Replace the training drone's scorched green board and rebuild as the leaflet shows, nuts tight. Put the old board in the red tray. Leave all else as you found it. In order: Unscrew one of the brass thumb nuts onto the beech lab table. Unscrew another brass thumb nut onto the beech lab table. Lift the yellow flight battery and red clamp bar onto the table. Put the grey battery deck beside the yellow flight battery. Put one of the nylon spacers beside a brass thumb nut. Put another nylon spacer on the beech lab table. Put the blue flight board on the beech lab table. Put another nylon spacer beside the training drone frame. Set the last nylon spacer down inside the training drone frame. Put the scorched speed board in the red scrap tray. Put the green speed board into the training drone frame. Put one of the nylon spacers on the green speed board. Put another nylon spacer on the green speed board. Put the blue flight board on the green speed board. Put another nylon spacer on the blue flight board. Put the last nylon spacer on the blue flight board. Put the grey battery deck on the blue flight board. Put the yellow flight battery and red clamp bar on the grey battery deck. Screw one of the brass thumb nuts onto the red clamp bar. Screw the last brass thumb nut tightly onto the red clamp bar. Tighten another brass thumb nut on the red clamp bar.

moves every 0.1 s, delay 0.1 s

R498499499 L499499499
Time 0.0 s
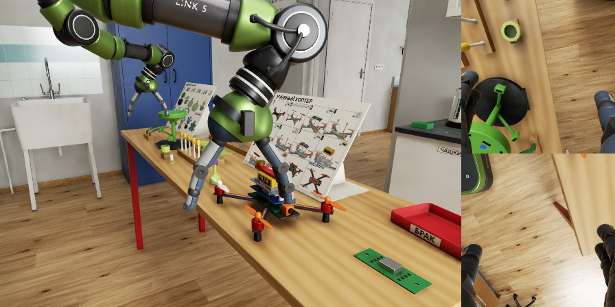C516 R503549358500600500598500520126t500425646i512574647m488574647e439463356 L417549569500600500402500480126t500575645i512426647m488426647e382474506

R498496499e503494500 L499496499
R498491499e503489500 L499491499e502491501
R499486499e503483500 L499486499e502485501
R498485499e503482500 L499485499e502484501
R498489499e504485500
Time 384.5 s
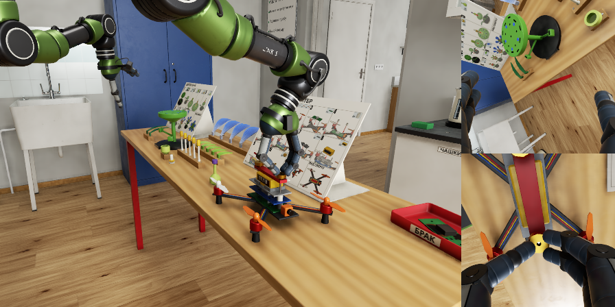C516 R529561422507600501596493528008t500488642i512514645m488512645e477473381 L403523551522570568478572434126t500575645i512426647m488426647e369490445

R500510500501543502500t500516494i500487495m500487495
hold
R500510500t500517492i500486494m500485493
Rt500518492i500485494m500484493
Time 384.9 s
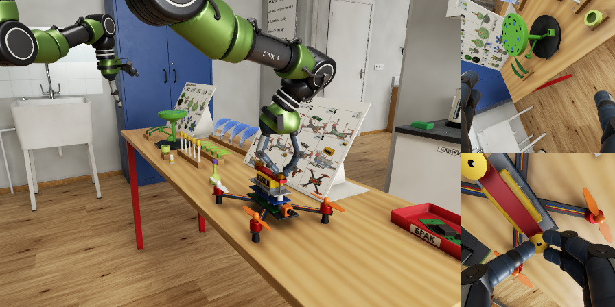C516 R529561423505600499599495487008t500488642i512513645m488513645e476475377 L403523551522570568478572434126t500575645i512426647m488426647e369490445

hold
Rt500519491i500484493m500483493
R500510500500504499500
R500510500500513500500t500521490i500483493m500482492
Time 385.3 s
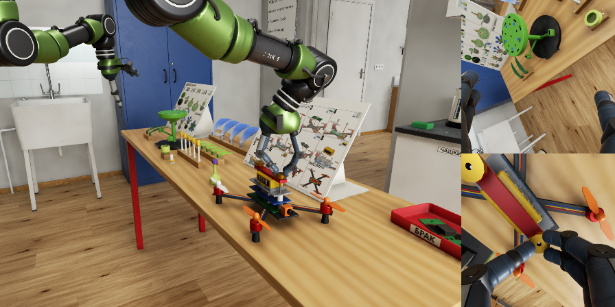C516 R529561423505600499599495485008t500488642i512513645m488513645e476475377 L403523551522570568478572434126t500575645i512426647m488426647e369490445

R500510500500525500500
R500510500501539501500t500522489i500482492m500480491
R501510500501549502500
R501510500502556502500t500523488i500481491m500479490
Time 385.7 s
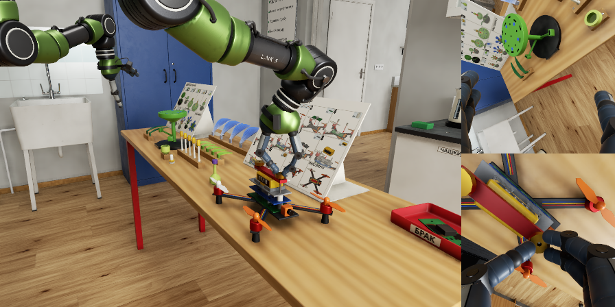C516 R529561423504600498590495457008t500488642i512513645m488513645e473477373 L403523551522570568478572434126t500575645i512426647m488426647e369490445

R501510500502556502500
R500510499502543501500t500524487i500480491m500478490
hold
R498510498501513501500
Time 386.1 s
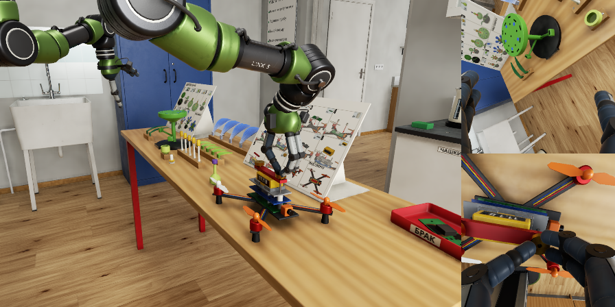C516 R529561423502600498563497422007t500489642i512511645m488515645e469480369 L403523551522570568478572434126t500575645i512426647m488426647e369490445

hold
hold
hold
hold
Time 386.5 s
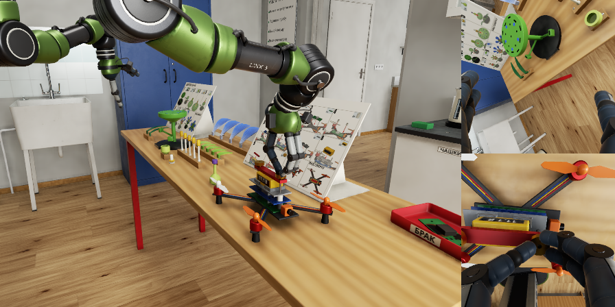C516 R530561423501600498557498418006t500489642i512510645m488515645e467481368 L404523551522570568478572434126t500575645i512426647m488426647e369490445

R497509498t500522488i500484492m500478491
R497507498t500515493i500490495m500484494
R497503497t500501500i500502499m500497499
R497499497500500500500t500490504i500510502m500506502
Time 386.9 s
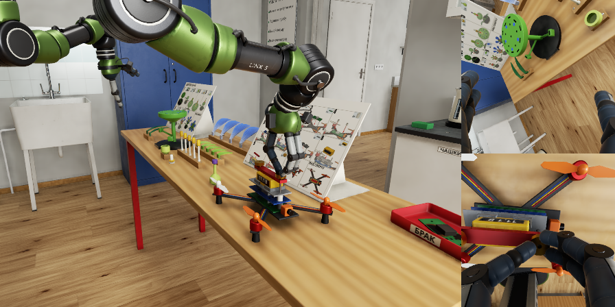C516 R530561423501600498557498418006t500489642i512510645m488515645e467481368 L404523551522570568478572434126t500575645i512426647m488426647e369490445

R497497497500496500500t500487504i500512502m500507502
R497496498500490500500t500485504m500508502
R498496499500482500500t500489503i500504501m500504501
R499497499500478500500t500498500m500501500
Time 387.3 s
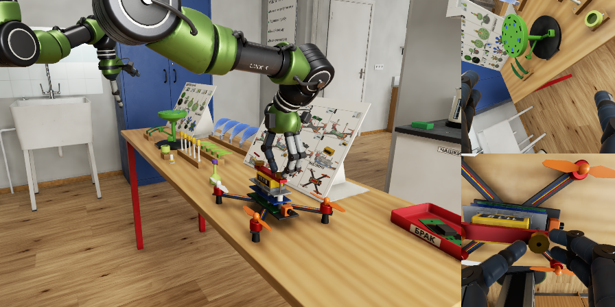C516 R529560423501600498563498423029t500475646i512521646m488522647e467482368 L404523551522570568478572434126t500575645i512426647m488426647e369490445

R499500499500479499500t500502499
R499503499500483500500t500503499
R499504499
hold
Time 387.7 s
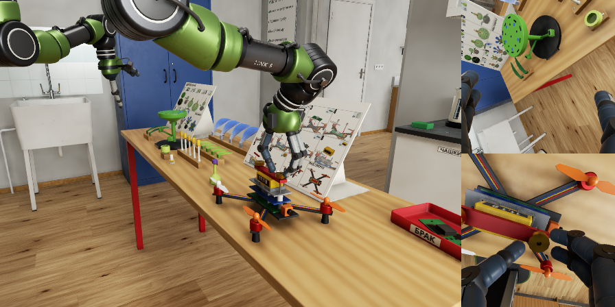C516 R529560423502600498576497436028t500477645i512522647m488522647e469480370 L404523551522570568478572434126t500575645i512426647m488426647e369490445

hold
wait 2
R499499499499500499500t500504500i500495500m500495500
hold
Rt500505500i500495500m500495500
